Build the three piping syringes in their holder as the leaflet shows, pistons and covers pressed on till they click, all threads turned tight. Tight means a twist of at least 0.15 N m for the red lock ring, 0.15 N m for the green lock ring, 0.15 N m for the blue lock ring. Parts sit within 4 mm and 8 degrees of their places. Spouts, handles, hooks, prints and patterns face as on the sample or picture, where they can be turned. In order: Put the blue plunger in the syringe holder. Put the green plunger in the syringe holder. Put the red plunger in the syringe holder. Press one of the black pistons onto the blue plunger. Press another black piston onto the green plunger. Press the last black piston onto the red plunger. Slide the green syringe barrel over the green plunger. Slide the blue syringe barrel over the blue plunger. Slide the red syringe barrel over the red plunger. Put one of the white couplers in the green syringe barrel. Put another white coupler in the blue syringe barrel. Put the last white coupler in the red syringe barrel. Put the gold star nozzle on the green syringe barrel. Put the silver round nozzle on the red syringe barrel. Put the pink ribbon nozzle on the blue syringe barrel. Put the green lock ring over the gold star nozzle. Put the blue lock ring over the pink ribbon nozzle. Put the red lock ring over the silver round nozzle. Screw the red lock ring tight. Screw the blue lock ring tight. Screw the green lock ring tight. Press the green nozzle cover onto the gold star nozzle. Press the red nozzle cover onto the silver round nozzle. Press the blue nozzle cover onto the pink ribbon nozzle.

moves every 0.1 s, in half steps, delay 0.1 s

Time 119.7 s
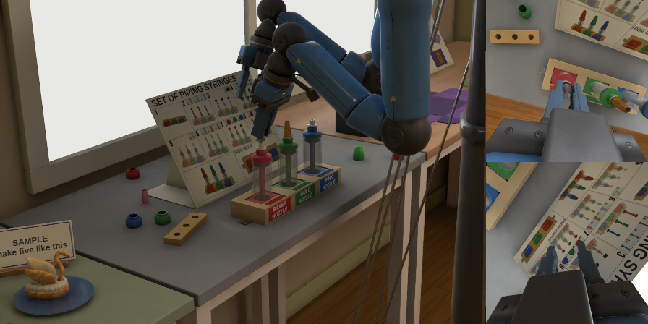C519 R499624723469593482408466480034e583610717 L506628660471594518552500586016e576611603

L500514500
L500512500
L500510500
L500508500
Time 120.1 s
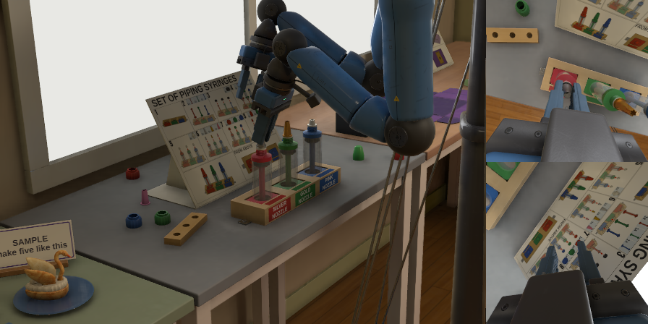C519 R499623723469593482408466480034e583610717 L506631659471594518552500586016e578611602

hold
hold
L500504500500500500519
hold
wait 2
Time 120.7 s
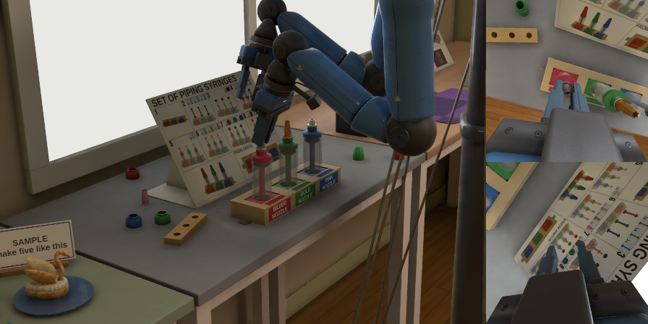C519 R499623723469593482408466480034e583610717 L506632660471594518552500586016e578611602

hold
hold
L502488500
L502472498
